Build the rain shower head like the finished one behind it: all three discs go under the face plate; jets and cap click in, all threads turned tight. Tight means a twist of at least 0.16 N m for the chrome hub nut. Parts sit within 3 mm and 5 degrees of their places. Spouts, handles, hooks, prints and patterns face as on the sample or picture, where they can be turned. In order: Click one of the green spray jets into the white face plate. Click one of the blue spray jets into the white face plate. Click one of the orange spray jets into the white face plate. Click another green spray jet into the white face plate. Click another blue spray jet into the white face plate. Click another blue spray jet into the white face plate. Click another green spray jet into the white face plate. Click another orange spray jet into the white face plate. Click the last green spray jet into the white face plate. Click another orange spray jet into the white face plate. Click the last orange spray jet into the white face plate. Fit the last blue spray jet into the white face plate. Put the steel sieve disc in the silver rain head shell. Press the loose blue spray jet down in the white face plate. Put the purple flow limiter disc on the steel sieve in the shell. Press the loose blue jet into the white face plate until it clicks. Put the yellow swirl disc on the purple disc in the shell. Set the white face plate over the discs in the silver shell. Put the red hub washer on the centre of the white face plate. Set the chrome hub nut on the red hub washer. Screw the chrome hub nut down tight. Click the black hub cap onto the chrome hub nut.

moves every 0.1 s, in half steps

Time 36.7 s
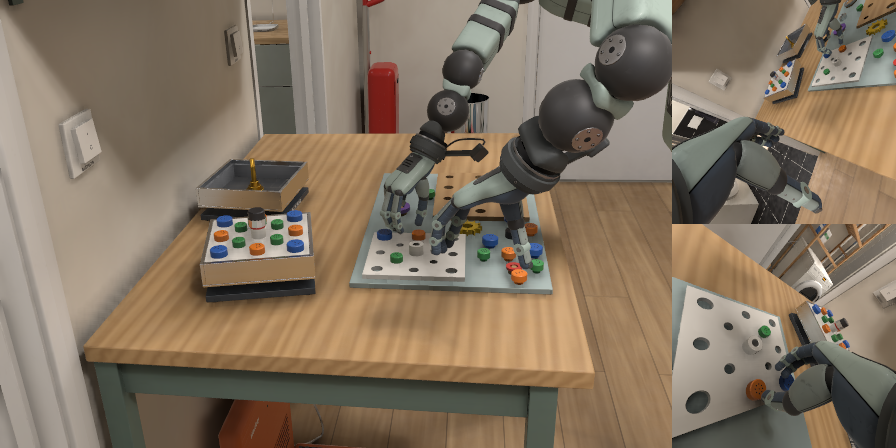C524 R522629540500600500416500446029t514520605i520562605m505562605r491534556e580537594 L536597440500600500582500442081t513510603i518411604m503411605r489410602e579503460

R527486575499472501500i500498500m500498500
R530490589500468500500
R530494598499466499500e547504566
R530496600499466499500e548508562
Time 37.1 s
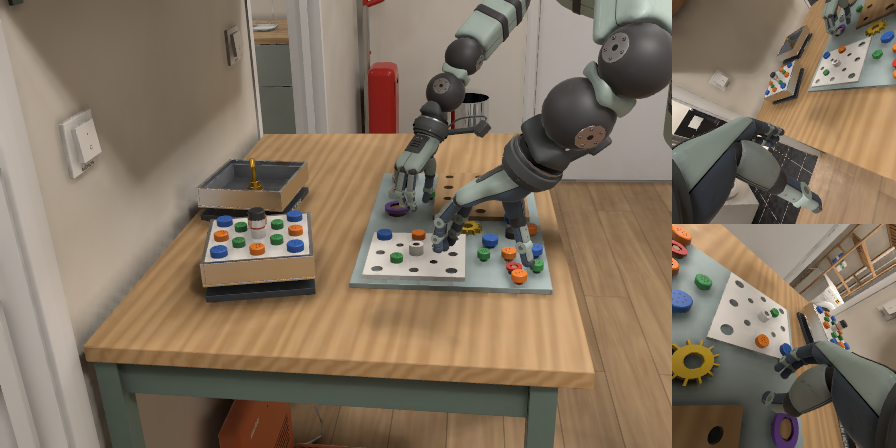C524 R528627560500600500431500427029t513519604i520560605m505560605r491534556e590536608 L536596441500600500582500442081t513510603i518411604m503411605r489410602e579503460

R530496600500468500500e544506549
R528498593500468500500e537504537
R527500586500466500500
R523504574500470500500
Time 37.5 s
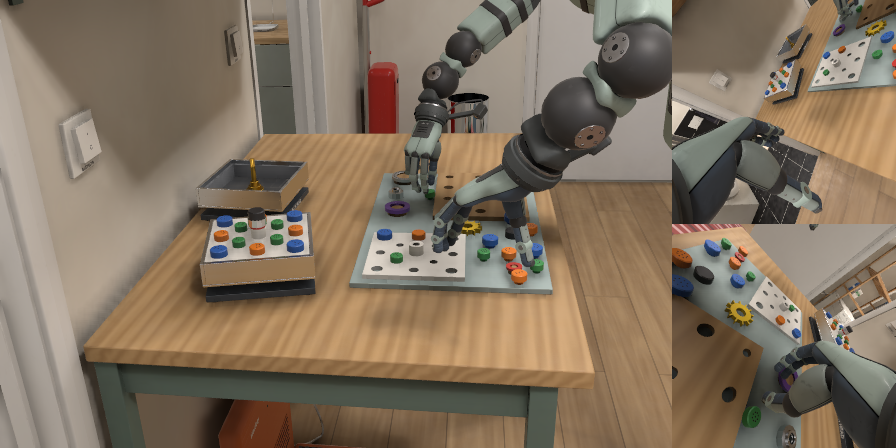C524 R534627580500600499451499413028t513519604i520560605m505560605r491534556e599537617 L536596441500600500582500442081t513510603i518411604m503411605r489410602e579503460

R517508557500476500500
R513510538501484499500
R507508516501492499500
R501504501
